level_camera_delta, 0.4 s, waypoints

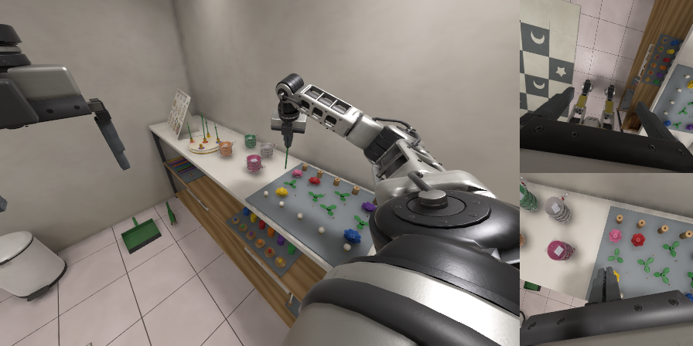R 105 277 594, 11 93 35, 95 0 -31, 2. L -247 131 179, 0 100 0, 71 0 71, 110. Base. Head -45 35. Camera 504, 0 57 82, 100 0 0

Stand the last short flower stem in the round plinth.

R345485541501475499498 L500500500500500500500 B501500500
